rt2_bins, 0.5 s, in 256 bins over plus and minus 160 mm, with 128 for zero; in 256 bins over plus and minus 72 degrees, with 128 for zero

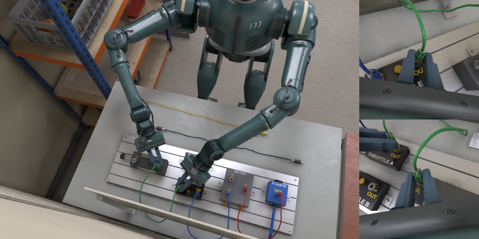R 641 -183 858, 63 45 -63, 57 -82 0, 14. L 698 -73 837, 63 -45 -63, -58 -81 1, 14. Base. Camera 871 63 1893, -38 -19 -91, -28 96 -8

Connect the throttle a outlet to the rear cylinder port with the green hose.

0 127 128 122 128 128 128 254 127 129 121 128 128 128 254 128 128 128
